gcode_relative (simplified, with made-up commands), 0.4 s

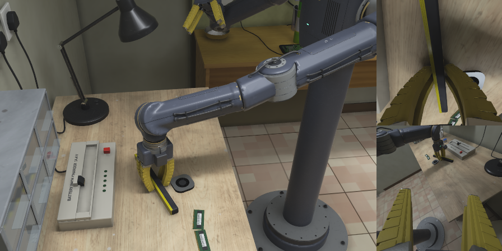R 443 -236 264, 49 69 -54, 62 -71 -34, 110. L 815 191 7, 3 0 -100, -100 -4 -3, 24. Camera 1093 1008 860, -34 -73 -60, -90 43 0

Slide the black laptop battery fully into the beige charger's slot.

T1 G91 G1 X0.0 Y-0.1 Z0.0
T2 G91 G1 X-0.1 Y0.0 Z2.6 A0.0 B0.0 C0.0 S0.9
